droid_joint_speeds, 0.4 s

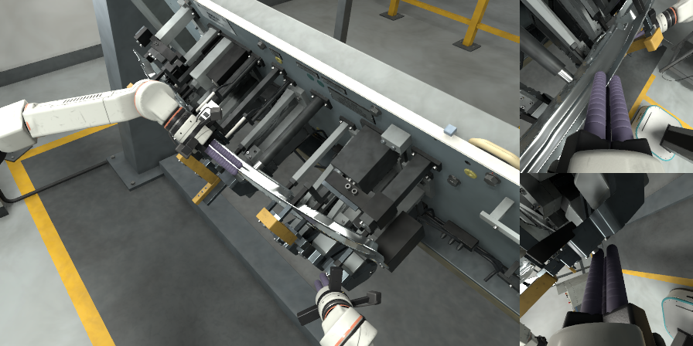R joints 102 40 68 84 119 29 -4, 797 -66 960, 47 66 -58, 47 -75 -47, 7. L joints 123 54 66 84 126 60 -38, 743 207 1157, 41 -69 -59, -69 -66 29, 9. Torso joints 678. Camera 361 -378 1800, 45 57 -69, 79 -61 0

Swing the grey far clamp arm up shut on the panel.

[0.04, 0.11, -0.08, 0.22, -0.06, -0.13, 0.13, 0.68, 0.02, 0.01, -0.01, 0.03, -0.02, -0.02, 0.04, 0.60, 0.000]
